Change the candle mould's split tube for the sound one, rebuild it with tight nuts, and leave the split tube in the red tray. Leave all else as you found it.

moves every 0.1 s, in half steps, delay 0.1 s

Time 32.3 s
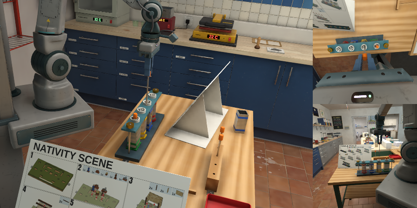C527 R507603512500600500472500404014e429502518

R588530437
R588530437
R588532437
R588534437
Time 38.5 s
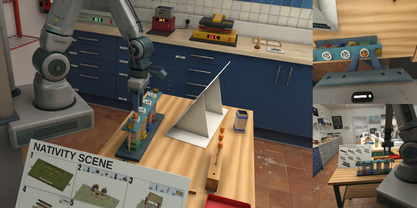C527 R496630498500600500472500404034e444506525

R498500501
hold
hold
hold
hold
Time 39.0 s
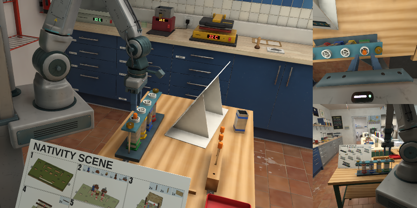C527 R495630498500600500472500404034e443506525

hold
R499520502
R497542503
R499550502
R500544500
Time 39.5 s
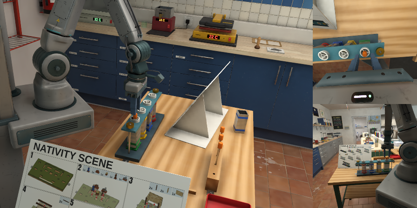C527 R494636499500600500472500404034e447507526

R500526500
R500508500
hold
R498500499500500500475
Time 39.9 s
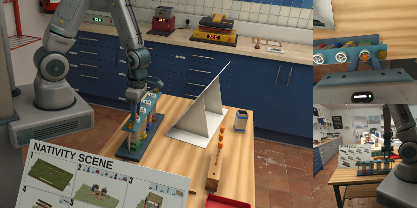C527 R494641498500600500472500404034e453510527

R500500500
hold
hold
hold
hold
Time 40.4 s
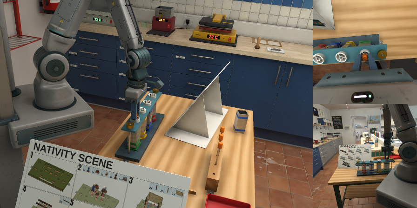C527 R494641498500600500472500404015e453510527

hold
hold
R500482500500500500490
R500462500
R500436500
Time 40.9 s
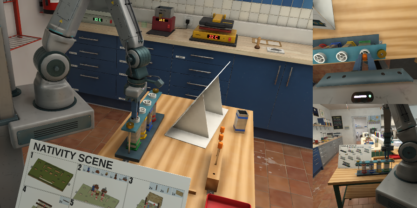C527 R494637498500600500472500404014e449508526

R500418500
R499404502500500500500
R498396499
R499398498
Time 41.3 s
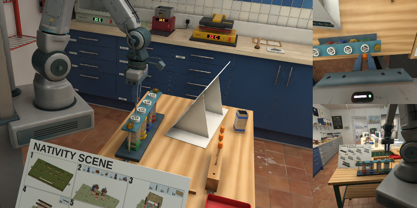C527 R495620499500600500472500404014e435503520

R501408496
R515434490
R532462480
R559490466
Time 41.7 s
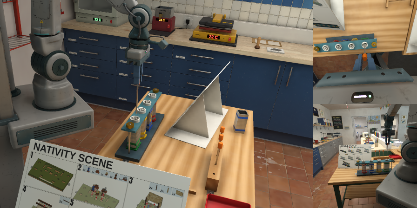C527 R497603496500600500472500404014e422501508

R581508454
R591522446
R592530442
R589532441
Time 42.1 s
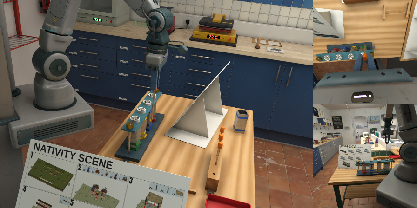C527 R513606487499600500472500404014e441505524

R588534443
R589534446
R589532446e596560483
R589532446e589564477
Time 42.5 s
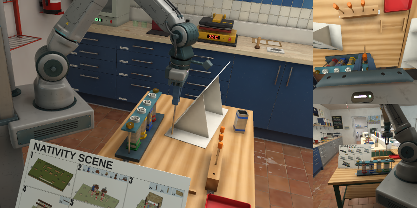C527 R532613475499600500472500404014e466517525

R589532446e582566466
R588532445e576568457
R588532445e569572451
R585530447499500498500e562576447
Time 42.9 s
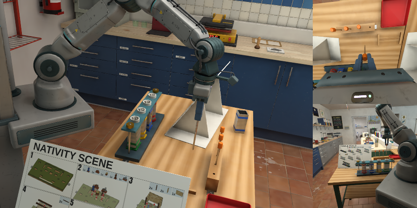C527 R553621462499600500472500404014e489536516

R582528450e555576444
R564522462
R545514473501500498500
R522504487
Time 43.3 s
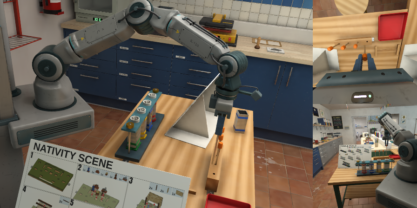C527 R566626453499600500472500404014e498549505

hold
hold
hold
hold
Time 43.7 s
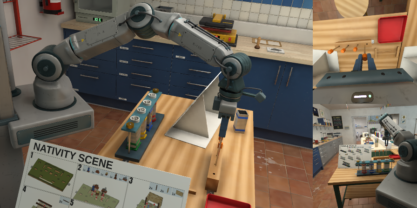C527 R567626452500600500472500404014e498550504

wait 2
R497510489
R493520479
R494528484
R497528495
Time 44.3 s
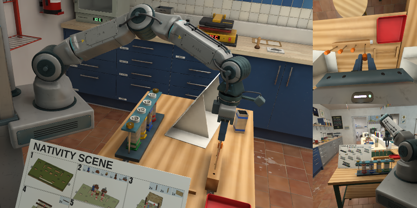C527 R566629450500600500472500404014e498551503

R500532500
R500536500
R500544500
R500548500
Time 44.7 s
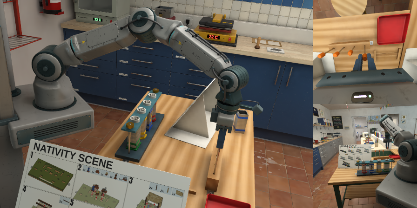C527 R566636450500600500472500404014e500553503

R500542500
R500532500
R500518500
hold
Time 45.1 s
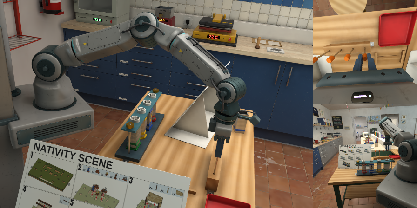C527 R566645450500600500472500404014e501557502

hold
R500500500500500500520
hold
hold
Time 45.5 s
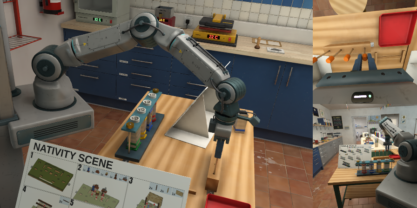C527 R566645450500600500472500404031e501557502

hold
R500488500
R500470500
R488458505500514500500
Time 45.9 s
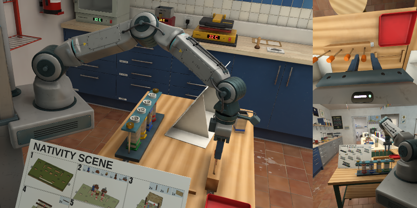C527 R566642449500600500472500404034e501556502

R469462514500538500500e484464537
R445474526500566500505e480456557
R426484536500592500500e475452570
R415492539500606500500e469452575
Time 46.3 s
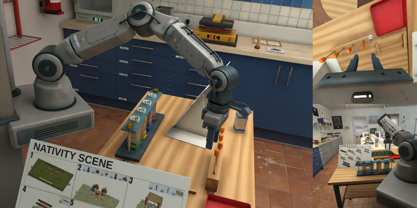C527 R558636453500600500441500419039e498550509

R410496540502608501500e470460573
R412498542502608501500e470468571
R412500542501610502500e470474571
R415500539501610502500e473482569
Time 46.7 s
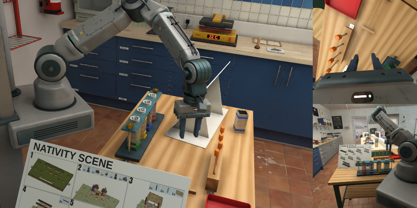C527 R539636462501600500401501486039e491540524

R420498536502608501500e474490565
R425498533502608501500
R426500534501610502500
R426500534501610502500e481506563
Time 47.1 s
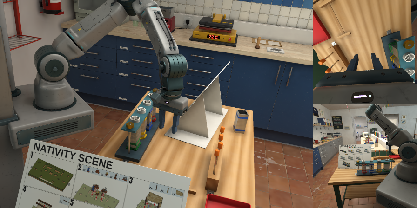C527 R520635471501600500428501570039e484537541

R426500534501608502500e480512565
R426498534502608501500e479514563
R426498534500608500500e477518562
R428498534499594502500e476516558
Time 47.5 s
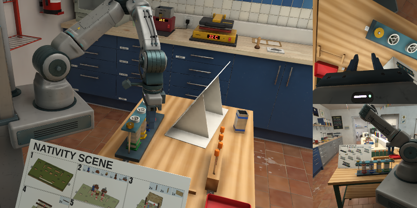C527 R507635477501600500491500600039e481539551

R431500533501572502500e474510549
R441500527502544501500e475504537
R455500519500520500500e479498523
R474500512
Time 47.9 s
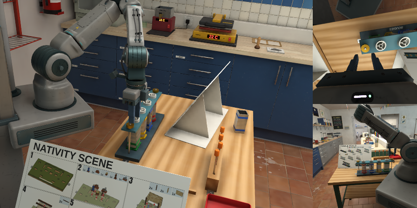C527 R493634484501600500536500593039e475541562

R490500506
hold
R500500500
hold
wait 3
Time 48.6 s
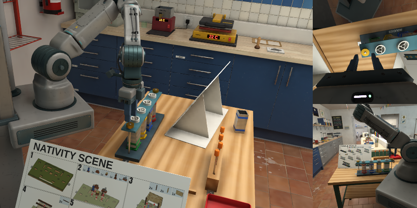C527 R491634485500600499536500593039e473540564

R499520502502518501500
R497538503502536501500
R498546501500528500500
R498540499500512500500
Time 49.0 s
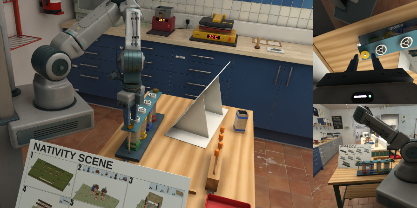C527 R490640485500600500550500586039e476543564

R498524499
R500508500500500500461
hold
hold
